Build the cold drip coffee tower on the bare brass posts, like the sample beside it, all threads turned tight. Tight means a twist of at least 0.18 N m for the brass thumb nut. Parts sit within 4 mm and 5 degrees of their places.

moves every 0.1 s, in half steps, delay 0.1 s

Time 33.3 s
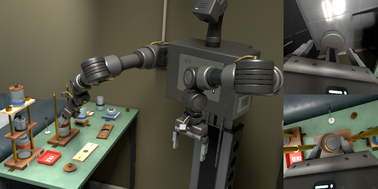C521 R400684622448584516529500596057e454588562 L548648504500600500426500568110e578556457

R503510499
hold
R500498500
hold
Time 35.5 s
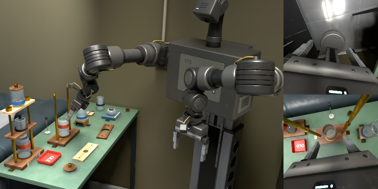C521 R414670621450586510517499598076e456575560 L548648503500600500426500568110e578556457

R555514516498442481500e428452630
R554516514499440479500e441470622
R555516514502440479500
R555520516505440480500
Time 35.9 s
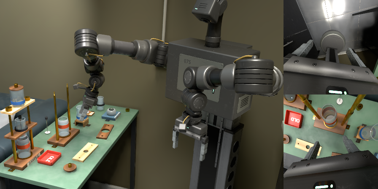C521 R426673624463592491475499597076e442565585 L548648504500600500426500568110e579556457

R554522518507440481500
R552524522509440482500
R551526523511442483500
R549526522514442485500
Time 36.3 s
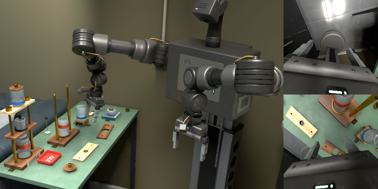C521 R438678628481597485436500576076e437567597 L548648504500600500426500568110e579556457

R547526522516442486500
R545528522517442488500
R544532524518442491500
R541540525517450493500
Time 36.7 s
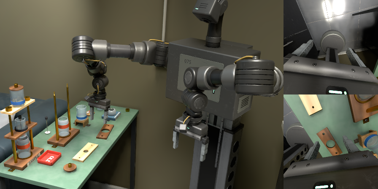C521 R448684633496600492409500542076e436574595 L548648504500600500426500568110e579556457

R536548522513458496500
R524546514508474497500e502552492
R511540505e501538498
R504524502
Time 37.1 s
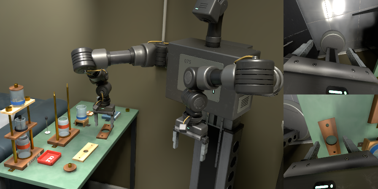C521 R454694637500600500401500517076e437587591 L548648504500600500426500568110e579556457

R502508501500500500500
hold
hold
R501516498
R499534497
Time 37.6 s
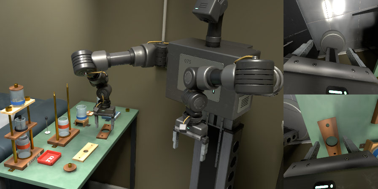C521 R454696637500600500401500517076e437589591 L548648504500600500426500568110e578556457

R498538499
R500530500e508538493
R500516500e507526490
hold
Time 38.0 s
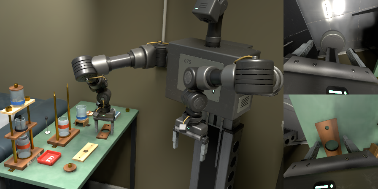C521 R454703637500600500401500517076e438597590 L548648504500600500426500568110e578556457

hold
R499498502500500500460
R499500502500500500460
R500500500500500500460
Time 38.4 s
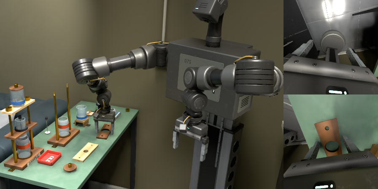C521 R454703637500600500401500517071e439598589 L548648504500600500426500568110e578556457

R500500500500500500460
R500500500500500500490
R500500500500500500490
R502500501500500500490
hold
hold
R500500500
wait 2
R499476497
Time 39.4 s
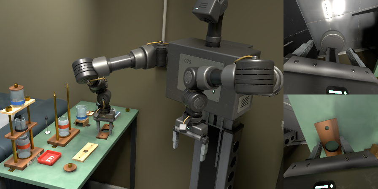C521 R454703637500600500401500517057e439598589 L548648504500600500426500568110e578556457

R498448495
R490422484
R482406473500502500500
R472402466500504500500
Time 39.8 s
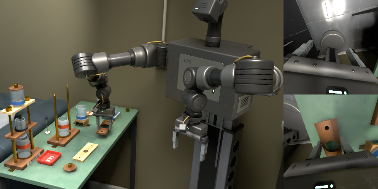C521 R453694636500600500401500517057e438589588 L548648504500600500426500568110e578556457

R465406462500504500500
R459406461501504498500
R455406464501504498500e544402462
R453410465500504500500e544408475
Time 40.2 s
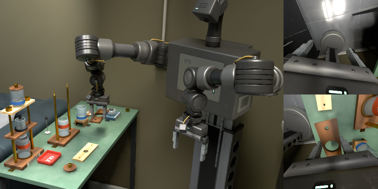C521 R446673628500600500402500520057e445567579 L548648504500600500426500568110e578556457

R447412467499504502500
R446412470500506500500
R440412472
R437416478500504500500
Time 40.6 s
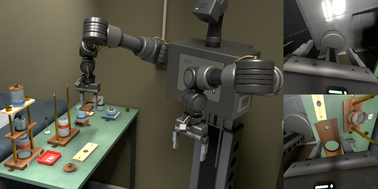C521 R435653621500600500403500524057e454549574 L548648504500600500426500568110e578556457

R435416483500504500500
R432418488500504500500
R427422490499504502500e507454535
R420428498499504502500e495460549
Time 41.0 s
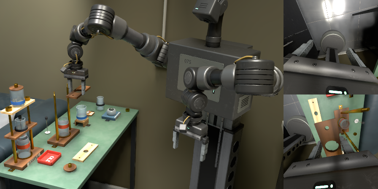C521 R421635616501600500404501526057e459538576 L548648504500600500426500568110e578556457

R421440505500504500500e486474555
R430476510
R445510512
R467528508
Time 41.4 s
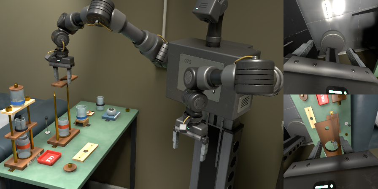C521 R405623617501600500404501529057e456532587 L548648504500600500426500568110e578556457

R488530501
R501520498
hold
hold
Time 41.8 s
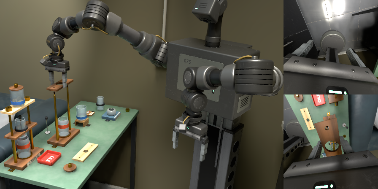C521 R400629618500600500404500529057e452537589 L548648504500600500426500568110e578556457

hold
hold
hold
hold
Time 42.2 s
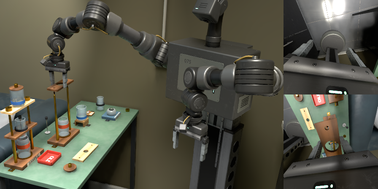C521 R400629618500600500404500529057e452537589 L548648504500600500426500568110e578556457

R502502501
R500506500
R500510500
R500510500
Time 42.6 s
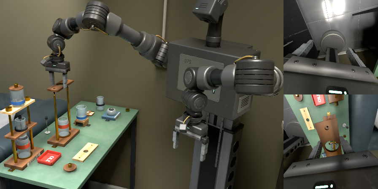C521 R400630618500600500404500529057e452537588 L548648504500600500426500568110e578556457

R500510500
R500510500
R500510500
R502512501
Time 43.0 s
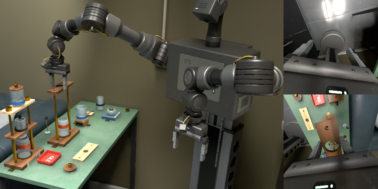C521 R400632618500600500404500529057e451539588 L548648504500600500426500568110e578556457

R502512501
R500510500
R500508500
R500510500
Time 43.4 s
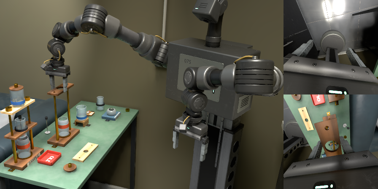C521 R400634618500600500404500529057e450540588 L548648504500600500426500568110e578556457

R501510498
R501510498
R500506500
hold
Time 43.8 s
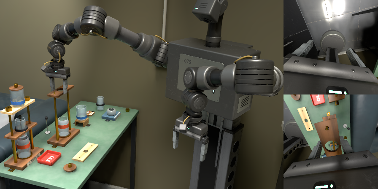C521 R400637618500600500404500529057e450542587 L548648504500600500426500568110e578556457

hold
hold
R502520501
R500542500
R500558500
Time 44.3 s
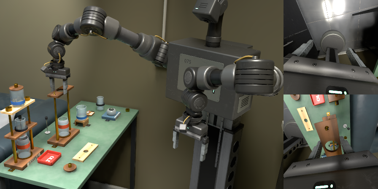C521 R400638618500600500404500529057e449543587 L548648504500600500426500568110e578556457

R500564500
R500568500e482540500
R500566500
R502562501
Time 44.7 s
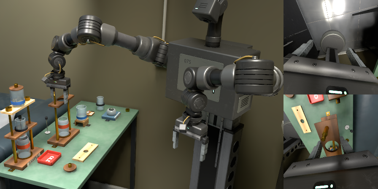C521 R400652618501600500404501529057e445552586 L548648504500600500426500568110e578556457

R502556501
R500544500
R500530500
R502514501
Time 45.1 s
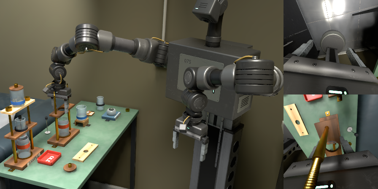C521 R400664618501600500404500529057e442561586 L548648504500600500426500568110e578556457

hold
hold
hold
R500500500500502500519
hold
